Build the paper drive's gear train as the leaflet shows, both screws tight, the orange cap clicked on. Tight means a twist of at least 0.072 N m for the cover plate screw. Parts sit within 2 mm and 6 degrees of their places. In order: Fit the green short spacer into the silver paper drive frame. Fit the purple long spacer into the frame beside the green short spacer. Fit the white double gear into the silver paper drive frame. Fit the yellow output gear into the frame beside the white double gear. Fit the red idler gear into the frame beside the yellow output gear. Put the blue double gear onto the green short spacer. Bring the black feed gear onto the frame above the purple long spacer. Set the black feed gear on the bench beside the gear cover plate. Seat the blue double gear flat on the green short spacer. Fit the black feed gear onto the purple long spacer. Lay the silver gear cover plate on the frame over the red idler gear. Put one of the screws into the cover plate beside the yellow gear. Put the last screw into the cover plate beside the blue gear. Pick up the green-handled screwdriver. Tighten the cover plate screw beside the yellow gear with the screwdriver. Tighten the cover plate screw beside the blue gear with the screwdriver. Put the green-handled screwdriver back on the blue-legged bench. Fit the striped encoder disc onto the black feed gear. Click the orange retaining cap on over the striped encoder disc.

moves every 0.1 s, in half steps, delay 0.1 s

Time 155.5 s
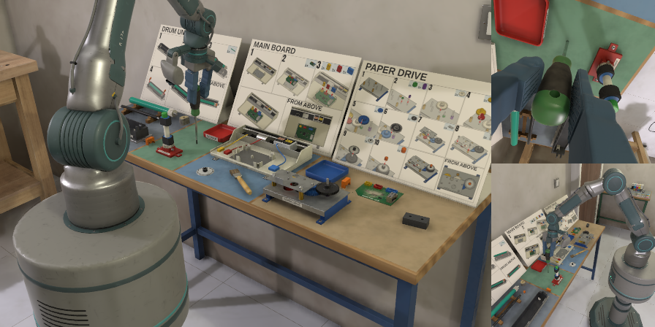C527 R450646641485598514434501425032e433527559

hold
hold
R499514496496502498500
hold
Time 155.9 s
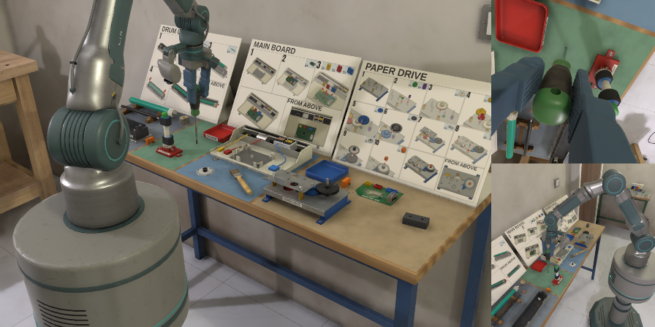C527 R450646641490599510434501425031e432528561

R497514497
R497512497
R496504498493500495500
R494496500489500491500
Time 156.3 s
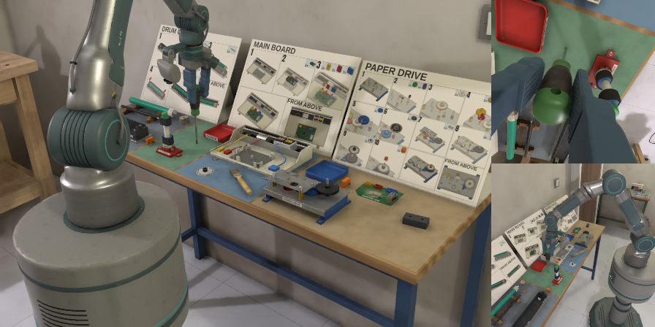C527 R450646641491599510433501426031e432528561

R491496502483500483500
R490496504477500475500
R490498506476500470500
R490498506473500470500
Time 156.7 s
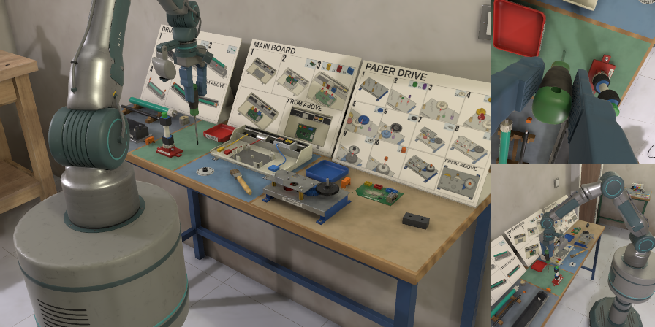C527 R449645642501600498433500425031e428530565

R488498508475500472500
R488496508476500470500
R490494506476500470500
R490494507478500472500
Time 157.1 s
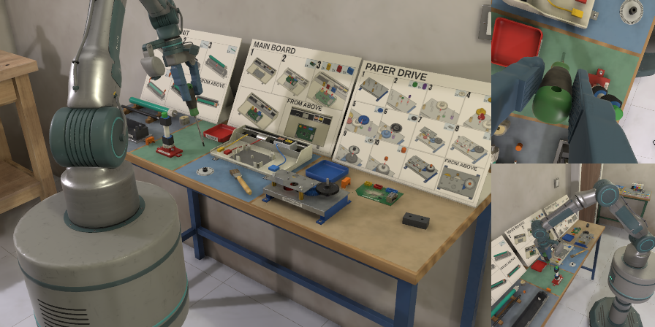C527 R447645644523595479433500426031e421537574

R490494507476498473500
R491494505475498472500
R490494506475500472500
R490494506476500473500
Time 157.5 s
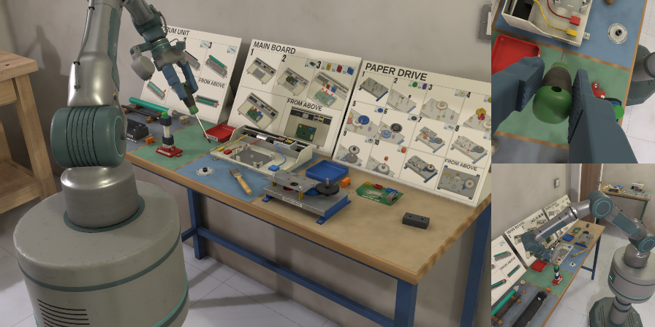C527 R444644646542583463434500425031e415548584

R491494505476500473500
R491494505477500475500
R494500502484500482500
R499506499494500490500
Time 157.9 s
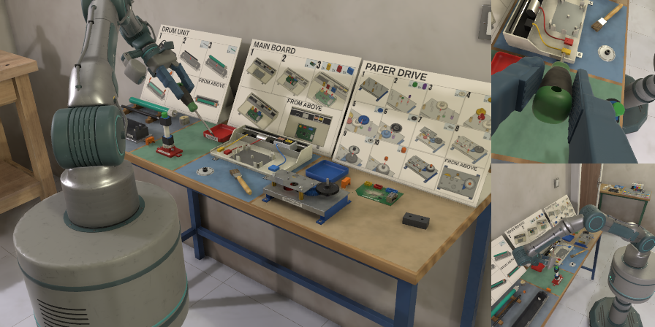C527 R442643648557565449433500425031e409563594

R502510496499500496500
R502512496
R500508497
R500502497
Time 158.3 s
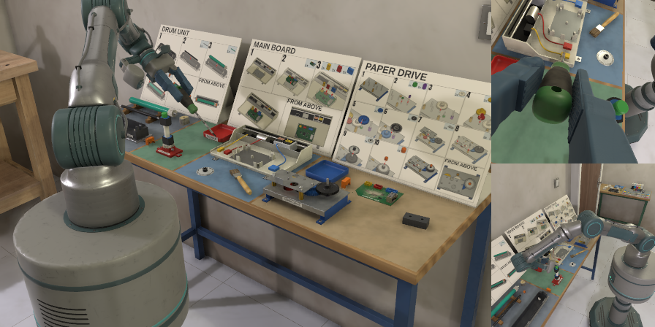C527 R442645648560560447433500425031e407567596

hold
hold
R503502497
R503504497
